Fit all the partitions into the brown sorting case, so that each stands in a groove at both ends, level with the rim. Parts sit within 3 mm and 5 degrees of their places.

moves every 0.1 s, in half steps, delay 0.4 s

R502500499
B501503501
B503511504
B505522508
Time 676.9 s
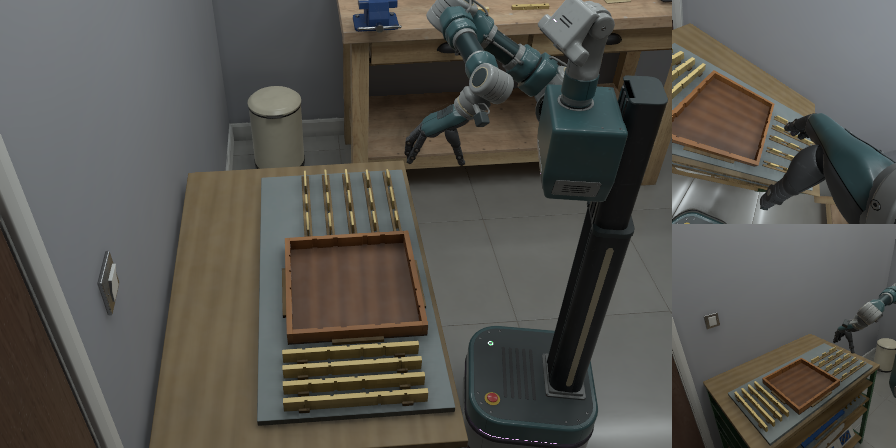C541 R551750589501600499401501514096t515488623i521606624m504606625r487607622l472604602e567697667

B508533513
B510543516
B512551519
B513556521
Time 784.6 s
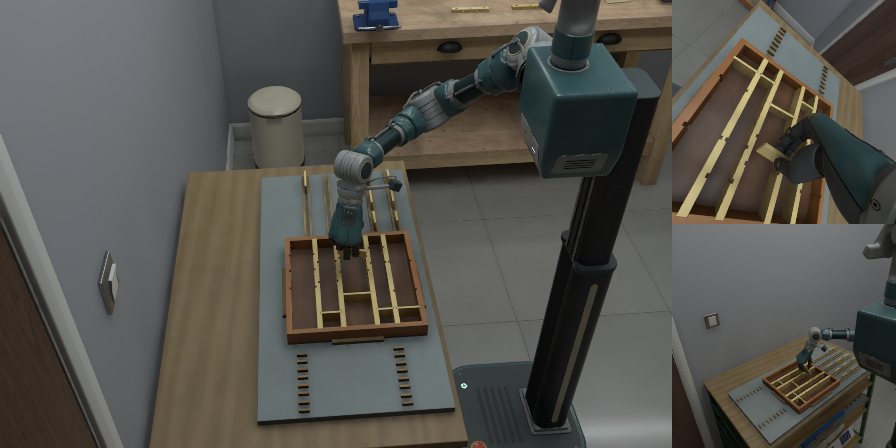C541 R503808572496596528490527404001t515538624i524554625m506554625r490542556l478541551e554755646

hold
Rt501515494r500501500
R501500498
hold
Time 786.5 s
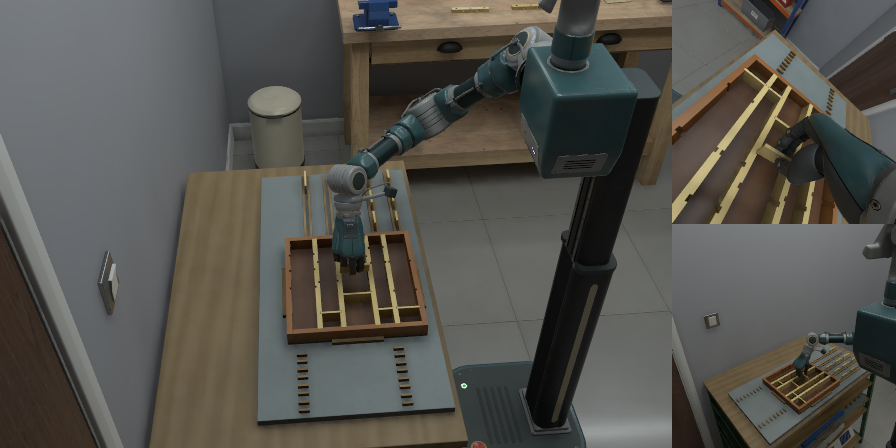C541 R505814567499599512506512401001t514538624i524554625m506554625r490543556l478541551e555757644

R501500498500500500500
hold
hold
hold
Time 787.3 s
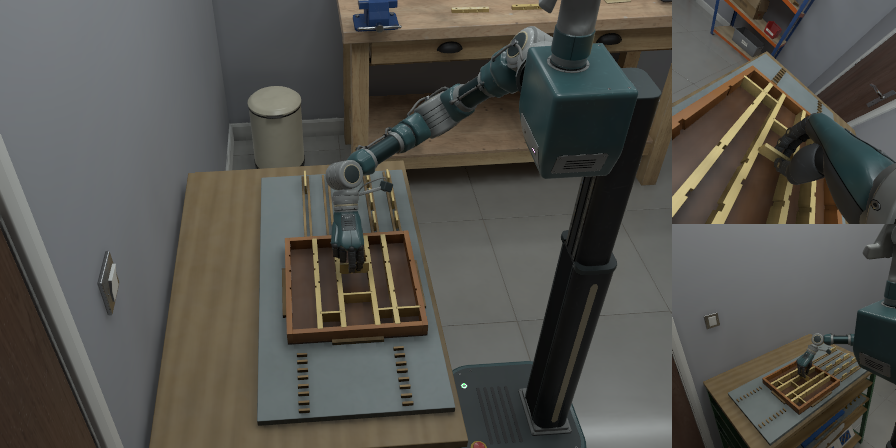C541 R505814569500600493508493401001t515538624i524554625m506554625r490543556l478541551e561759648

R502526500
R502516500
hold
hold
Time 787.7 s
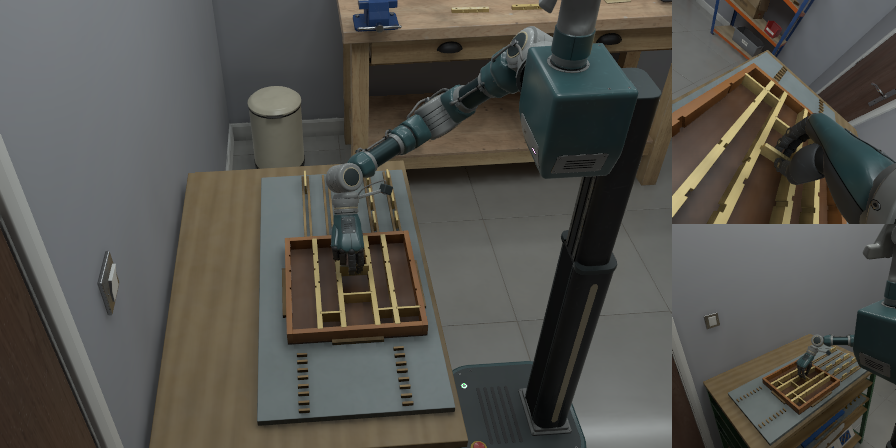C541 R505817569500600493508493401001t515538624i524554625m506554625r490543556l478541551e561760647

R502498500t500507498i499496499m500496498
Rt500499500i500499500m500499500
Ri500501500m500501500
R502498500t500498500i500501500m500501500
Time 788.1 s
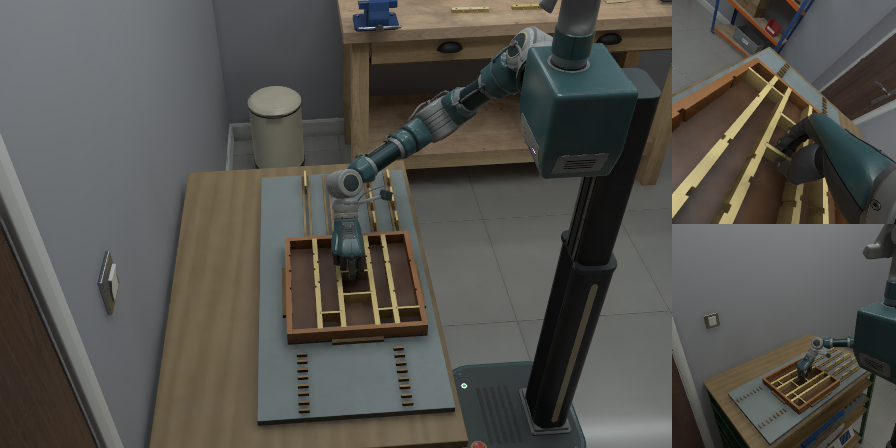C541 R505821569500600493508493401001t515538623i524554625m506554625r490543556l478541551e561760646

Rt500498500i500502500m500502500
Rt500497500i500502500m500502500
Rt500493500i501511499m500510499r500498503l500500502
R501496498i500509499m500509499r500497504l500499503
R502478500i499506500m500506500r500498507l501498506
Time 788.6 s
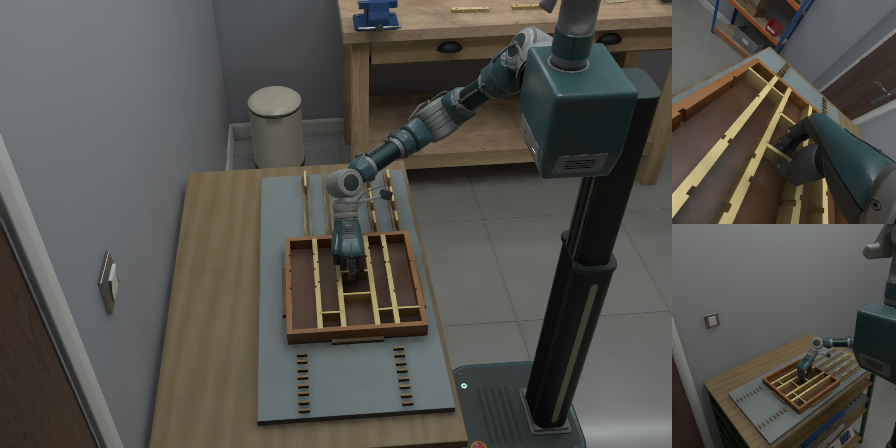C541 R505821569500600493508493401005t514536624i524556626m506556626r490543556l478541551e561760646

R502456501500502500500t501498501
R501454520500520500500r500500504l500500503e510482539
R502464543502540500500r500500502l500500502
R502480559502552500500r500500502l500500502
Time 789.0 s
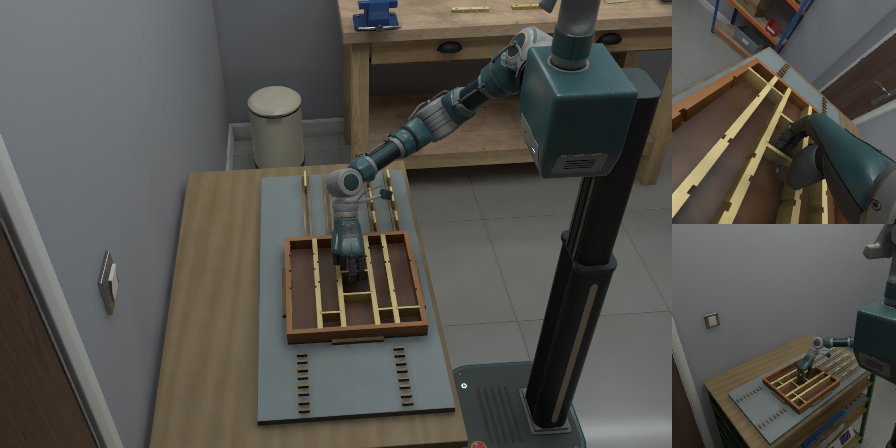C541 R505820569500600493508493401020t514530624i525565625m506565625r490541559l478541553e561760646

R503494561502556500500r500500502
R501500562502558500500
R501500562501558498500
R501498564501558498500
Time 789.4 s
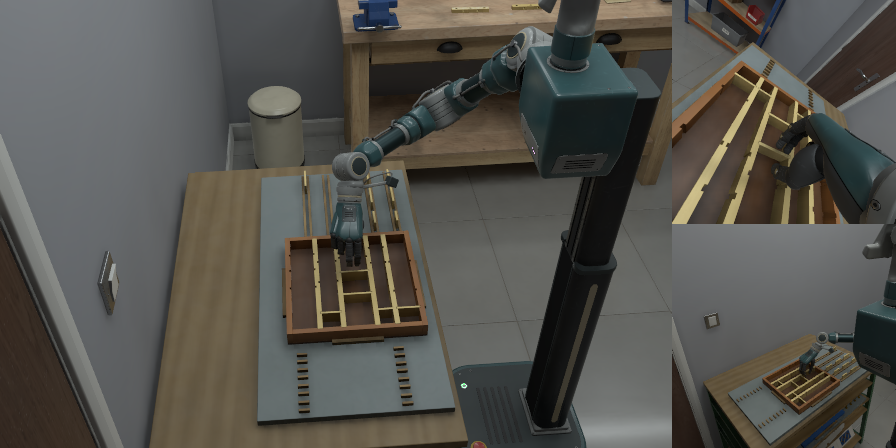C541 R505812576499600494488494401022t515528625i524565626m506565625r490540564l478540558e564757654

R501500564501558498500
R501500564501558498500
R501500562501558498500
R501500562503558497500
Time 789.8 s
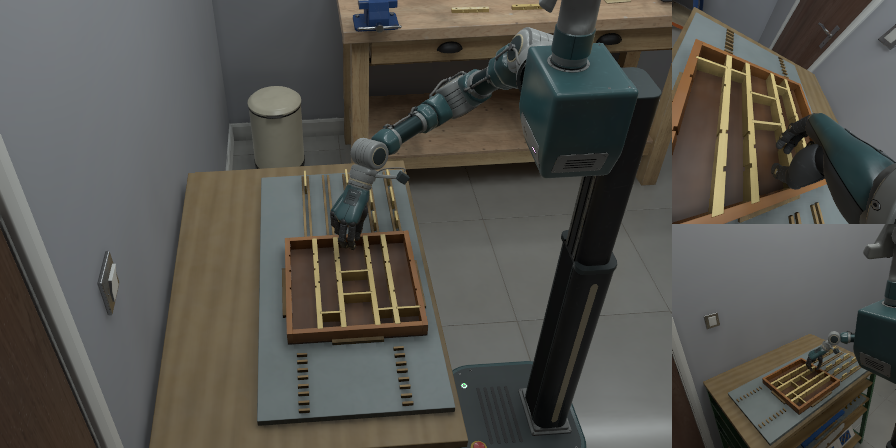C541 R504811590498600496447496415022t515528625i524565626m506565625r490540566l478539559e576755665

R501500564503558497500
R501500562501558498500
R501502562501556498500
R501514547501544498500
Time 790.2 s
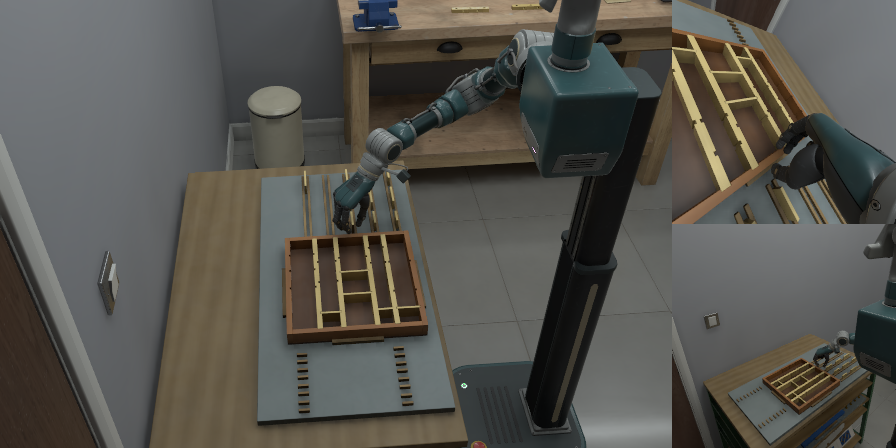C541 R504811604498600498416498445022t515528625i524565626m506565625r490540566l478539559e587756669

R501528529500528498500
R501524512500514500500
R501508504502506500500
hold
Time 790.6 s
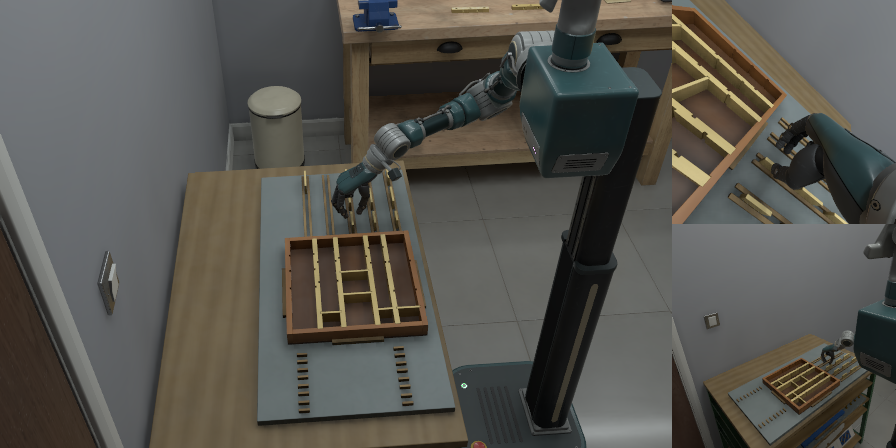C541 R504812618500600500401500484022t515528625i524565626m506565625r490540566l478539559e597759668

R503500497
hold
hold
hold
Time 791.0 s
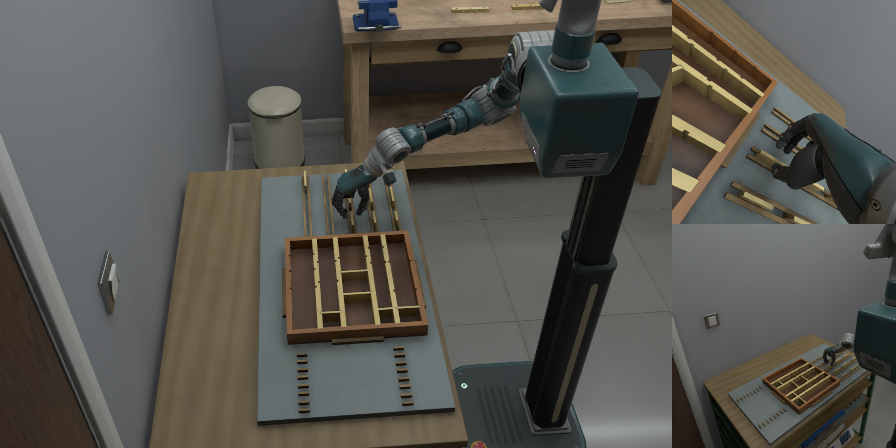C541 R504816621500600500400500494022t515528625i524565626m506565625r490540566l478539559e599762665

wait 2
R501518496t500506500i500495500m500495500
R501534496
R503530497t500506500i500494500m500495500
R502516500t500506500i500494500m500495500
R501506498t500505500i500494500m500495500
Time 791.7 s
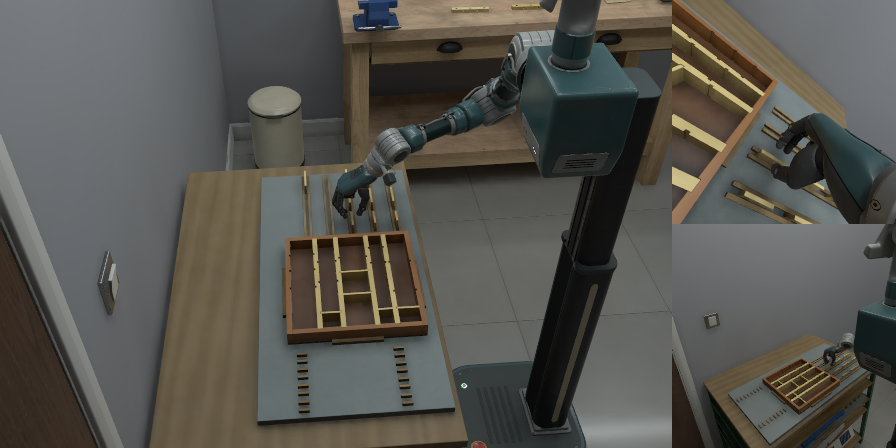C541 R504816621500600500400500494022t515528625i524565626m506565625r490540566l478539559e599762665

R501502498t500505500i500494500m500495500
Rt500504500i500494500m500495500
Rt500504498i500497499m500499499
Rt501511496i499495498m500496498r500500498l501500499
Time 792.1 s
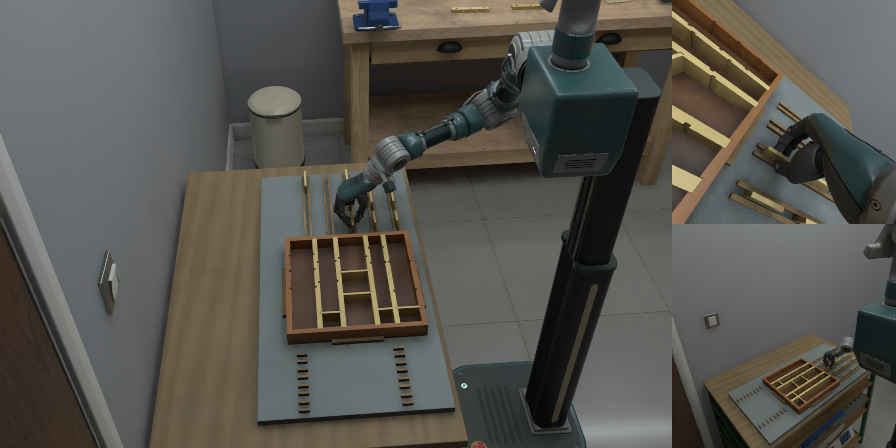C541 R504822620501600500400501494007t515536625i524558626m506558626r490540566l478539559e600764663

Rt502518493i498493496m500494496r500500497l501500497
Rt502519493i497491496m500492496
Rm499492496r500500497
R501494498r500500497l500500498
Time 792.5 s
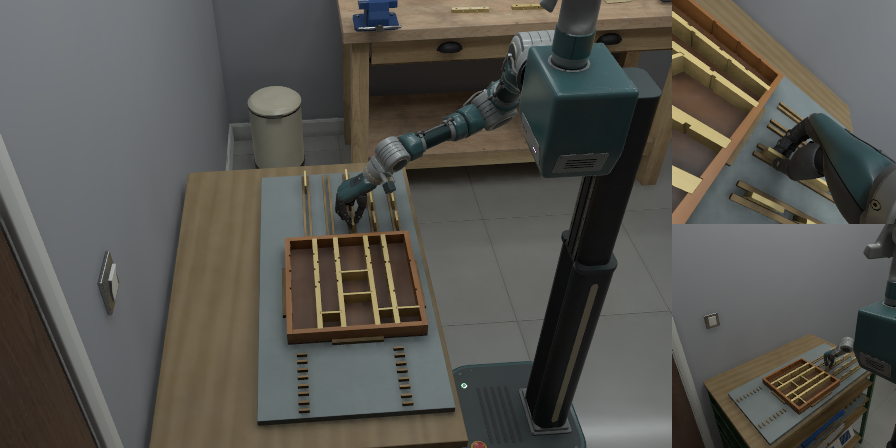C541 R504822620500600500400500494003t515537625i524554626m506556626r490540566l478539559e600764663

R501474498i498490496l500500498
R503450495500498502500r500500497l500501498
R513432476501486498500
R523430453503472495500r500501497l500501498
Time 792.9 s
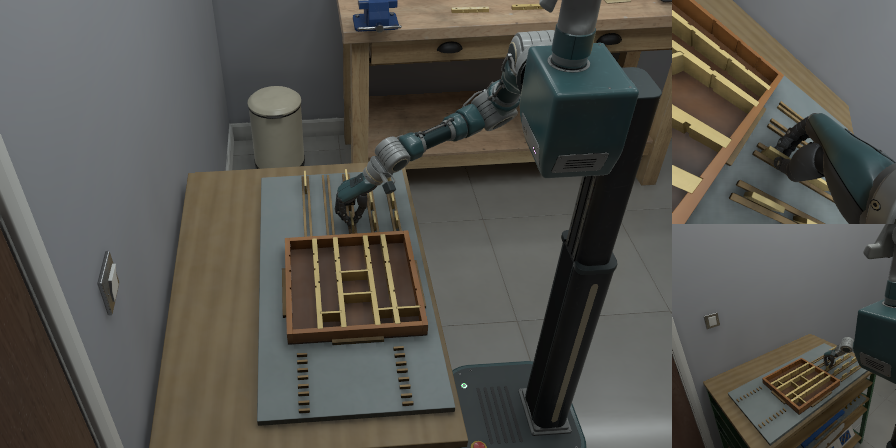C541 R504822620501600500400501494001t515539624i523555626m506555625r490540562l479540556e600764663

R532454428504458493500
R538484412506448490500
R540498405506444490500r500501498l500501498
R542500403508444492500
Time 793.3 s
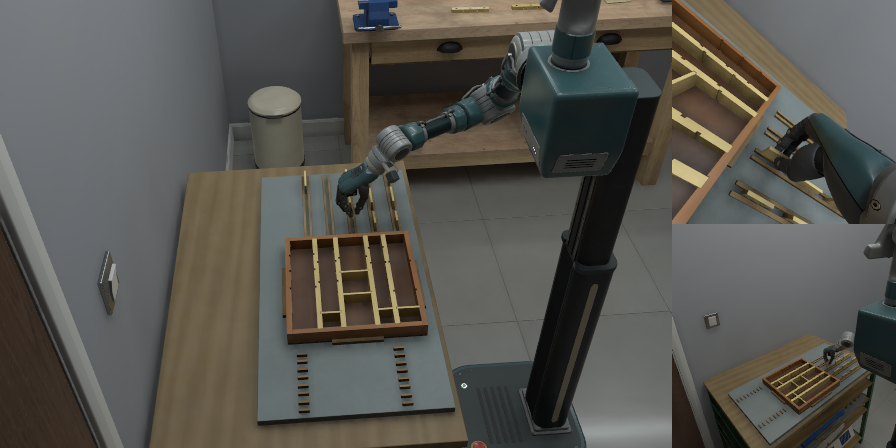C541 R506811617501600501401501487001t515539624i523555626m506555625r490540559l479540554e599761666

R544498404508444492500
R544498404509444494500r499501499
R542500405509446496500
R542500405511446495500
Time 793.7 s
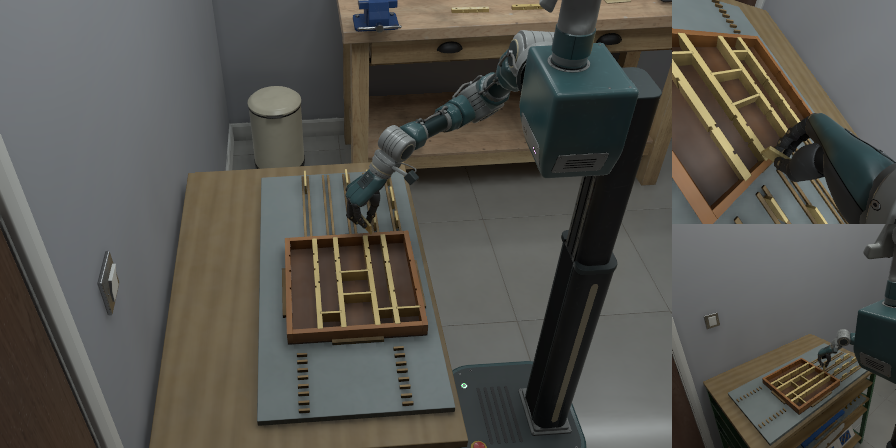C541 R514807599506600507413509451001t515539624i523555626m506555625r490541557l478541552e591760666

R544498404511444495500
R544498404510444498500
R545500406510446500500
R542502411511450501500
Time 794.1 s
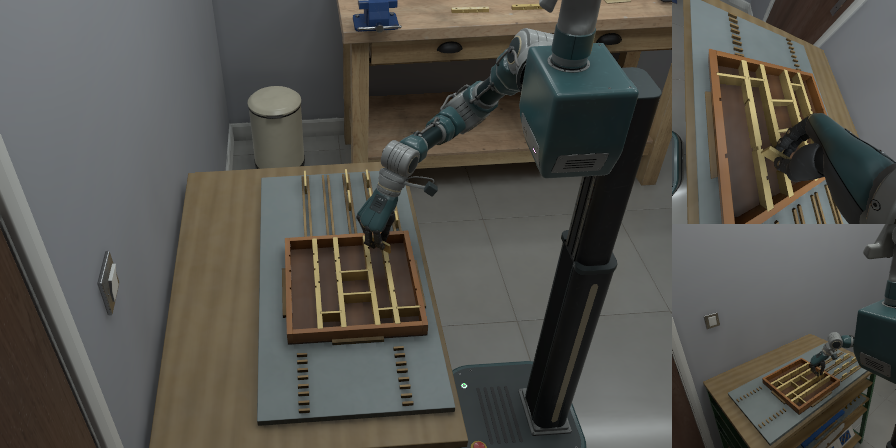C541 R523807579506598517441517421001t515539624i523555626m506555625r490542556l478542551e580763658

R534510432508460500500
R524518455506474500500
R513514478502488501500
R504504493500496500500
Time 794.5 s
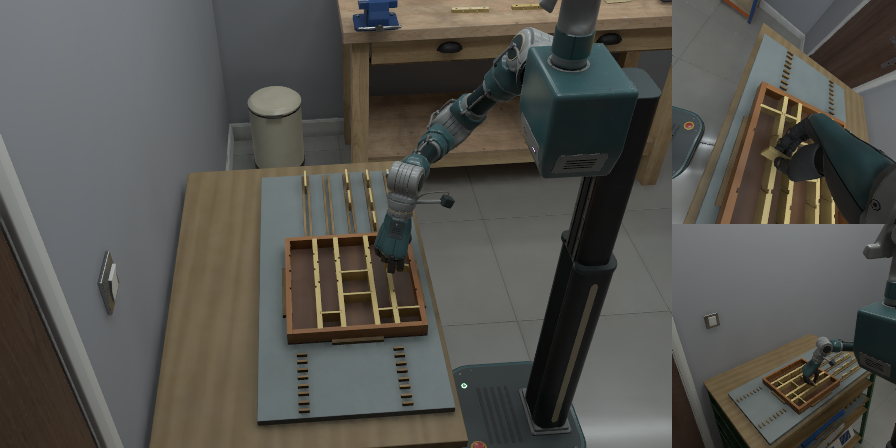C541 R531807559498596527478526406001t515539624i523555626m506555625r490542556l478542551e569766645

hold
hold
hold
hold
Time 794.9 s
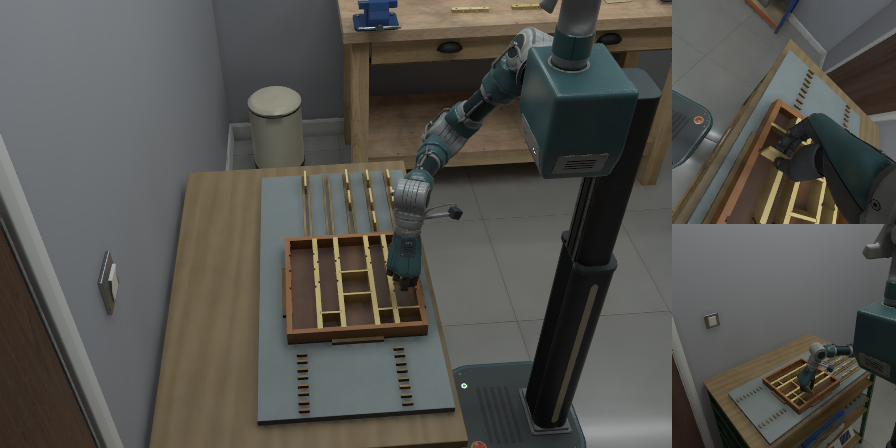C541 R535810551493595530494529405001t515539624i523555626m506555625r490542556l478542551e564767635

R501500498
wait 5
R502510500497502503500
R504520499495502505500
R507516494
R506508490498500500500
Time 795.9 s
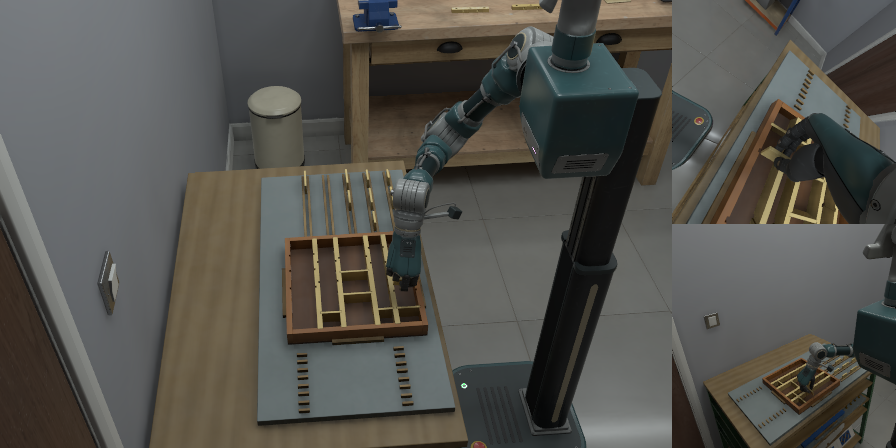C541 R535810551493595529495529404001t515539624i523555626m506555625r490542556l478542551e564767635

R502504493494500493500
R500504498491498488500
R500502502486488487500
R501502504479482491500
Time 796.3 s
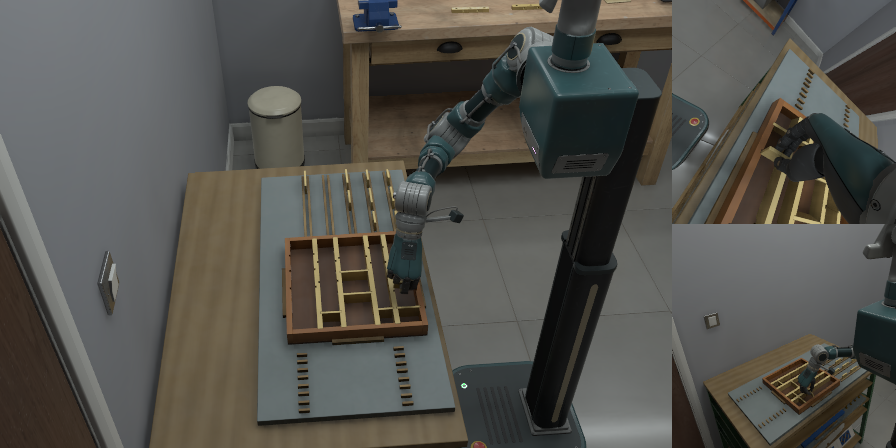C541 R535813551492596527493527404001t515539624i523555626m506555625r490542556l478542551e566768636

R500504510466486496500
R500506516460494498500
R499504513473500499500
hold
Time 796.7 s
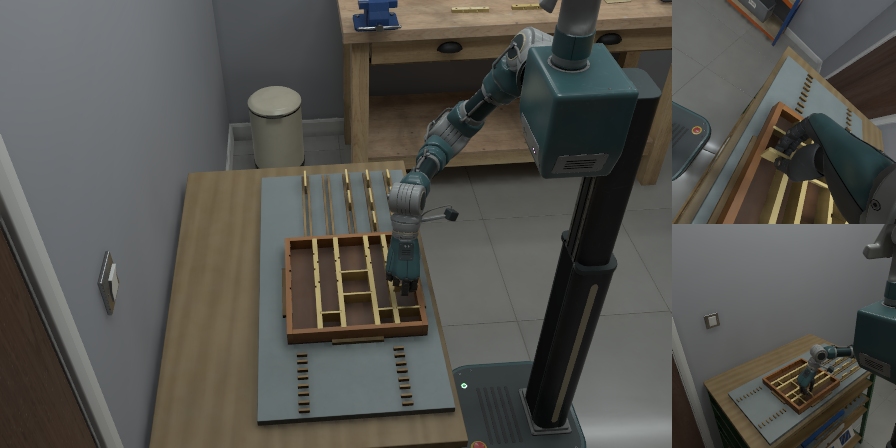C541 R535814550498598521499521402001t514539624i523554625m506556625r490542556l478542551e566767638

hold
R501500498500500502500
hold
hold
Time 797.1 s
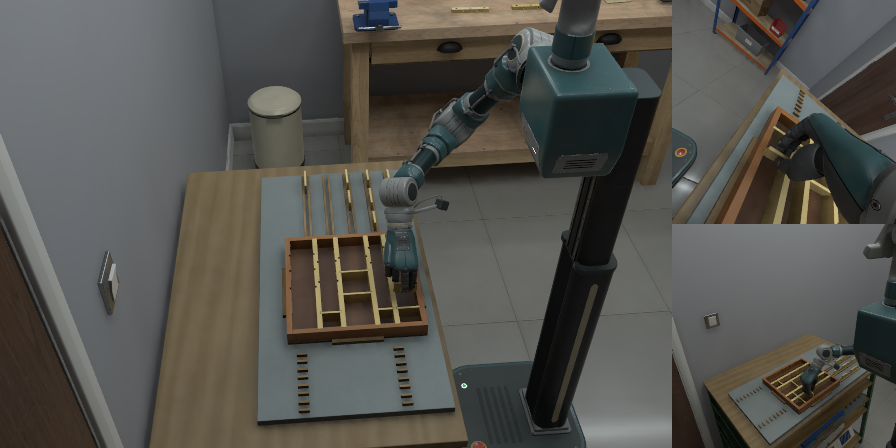C541 R535815552499600497505497400001t515539624i523555626m506555625r490542556l478542551e572766647

hold
hold
R501514498
R502526500
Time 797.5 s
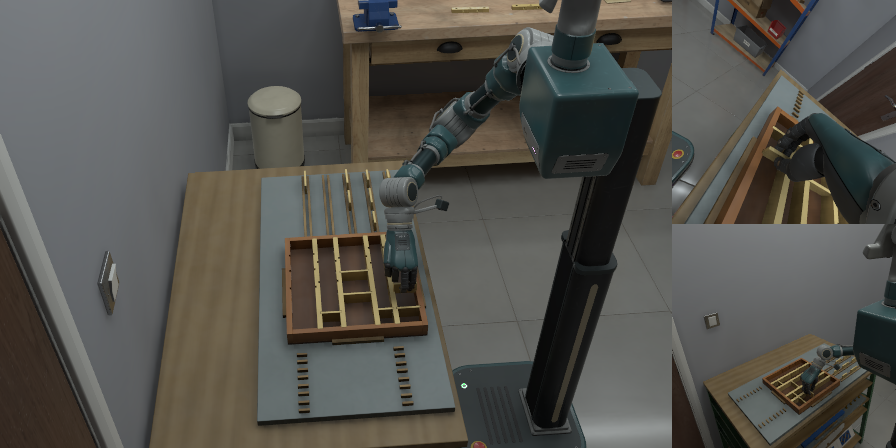C541 R535815552499600497505497400001t515539624i523555626m506555625r490542556l478542551e572766647

R502530500
R502528500
R502518500
hold
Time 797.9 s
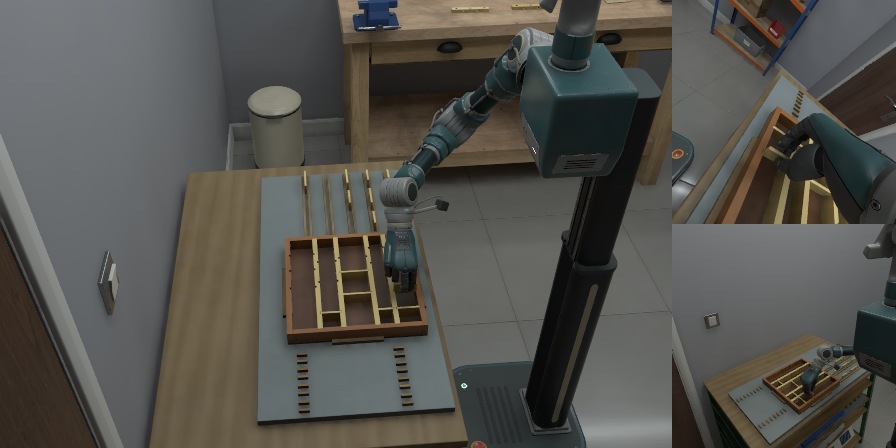C541 R535816552499600497505497400001t515539624i523555626m506555625r490542556l478542551e572766647

hold
R502500500t502513495i499492497m500494497r500501500
Rt501504499i500497499m500498499r500501500
Rt500499500i500501500m500501500r500499500
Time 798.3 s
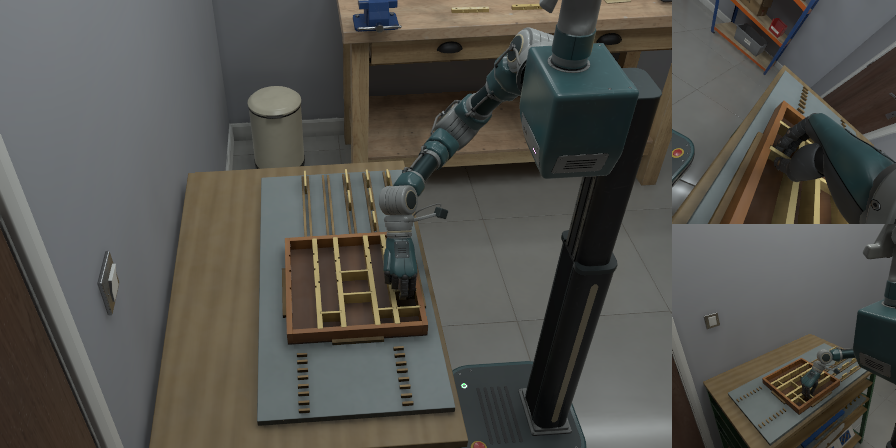C541 R535821552499600497505497400001t515539624i523555626m506555625r490542556l478542551e573767646

Rt500499500i499501500m500501500r500499500
Rt500498500i499502500m500502500
Rt500498500i499502500m500502500
R501498498t500494500i500506500m500506500r500500501l500499501
Rt500492500i500508500m500508500r500498503
R501494498t500493500m500506500r500499506l501498505
R502474500500502500500r500499504l501499504
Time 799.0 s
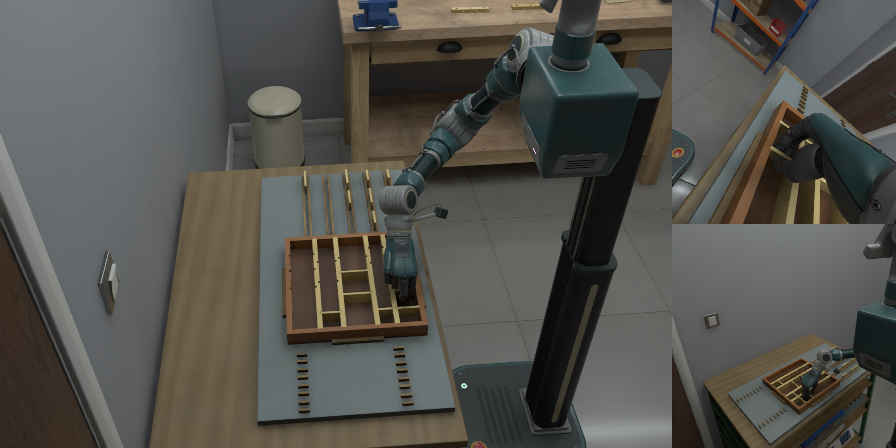C541 R535821552499600497505497400005t515537625i523557626m506558625r490542556l478542551e573767646

R498454509500506500500r500500503l501498504
R485456547500522500500r500501504l501498503
R472470585502542500500l501499503
R465486608501552498500r500500502
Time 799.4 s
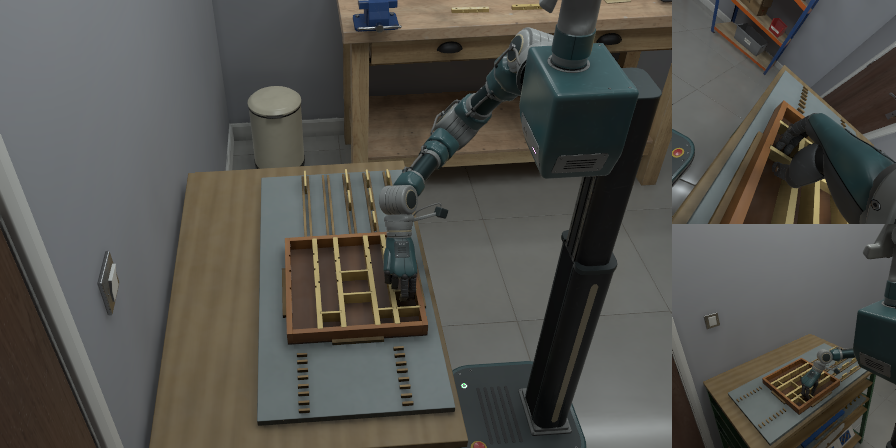C541 R535821552499600497505497400020t515530625i523564626m506565625r490540559l478540553e573767647

R462496613500554498500r500500502e560474567
R460500613500556500500r500499501l500501501
R460500613502556500500
R460500613502556500500
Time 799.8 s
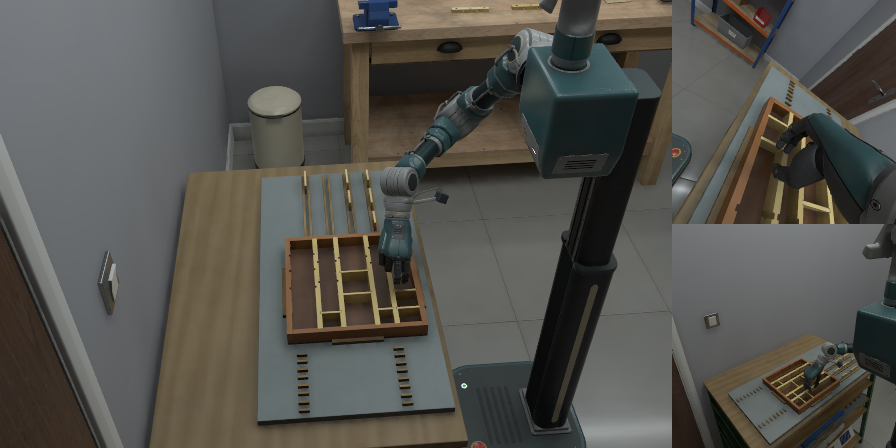C541 R531812562498600498488497401022t515529625i523566626m506566625r490541564l479538558e577763655

R460502613502556500500
R460500613502556500500
R460500613501556498500
R460500613500556498500
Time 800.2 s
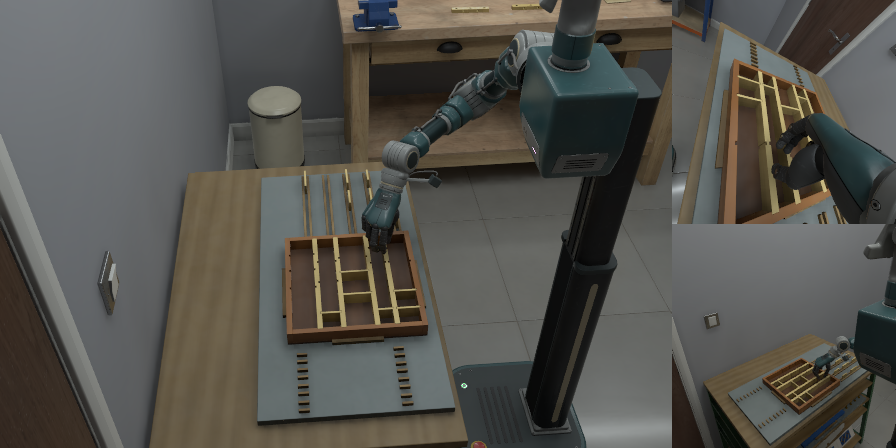C541 R523812587499600498448498414022t515528625i523566626m506566625r490540566l479539559e589757669

R461500615500556500500
R462502613502556500500
R465506606501554498500
R474518579501540498500
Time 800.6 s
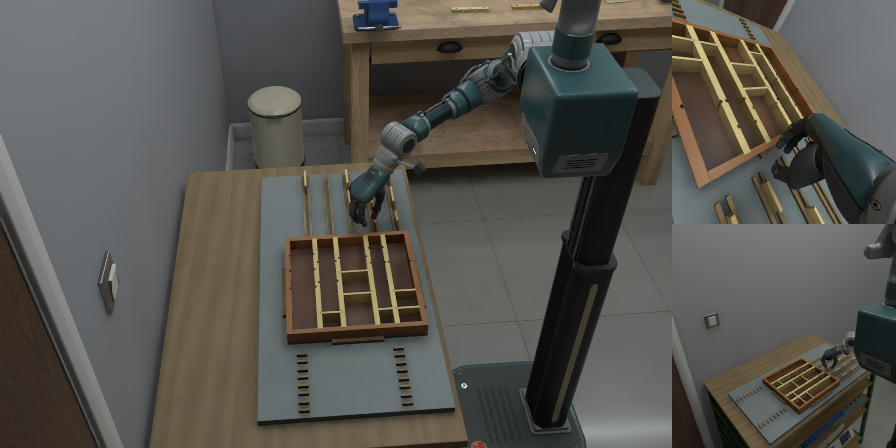C541 R513812612499600499418499443022t515528625i523566626m506566625r490540566l479539559e598751676

R483526548502524500500
R493520520502512501500
hold
hold
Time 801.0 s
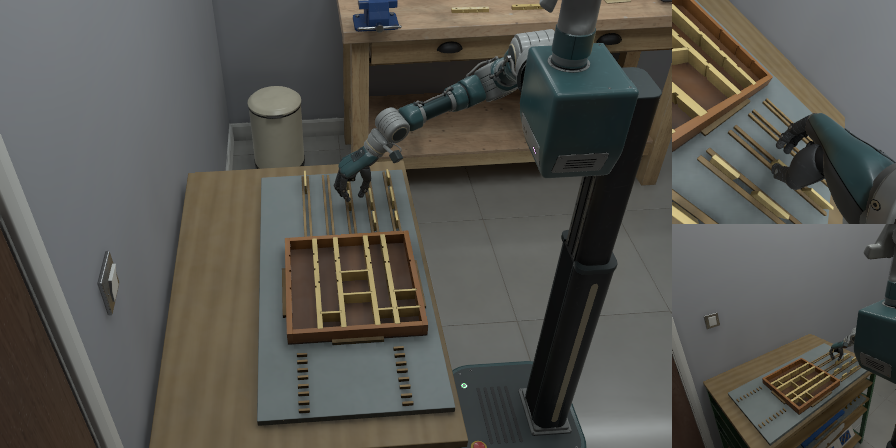C541 R505812637500600499402500482022t515528625i523566626m506566625r490540566l479539559e602751677

hold
hold
hold
hold
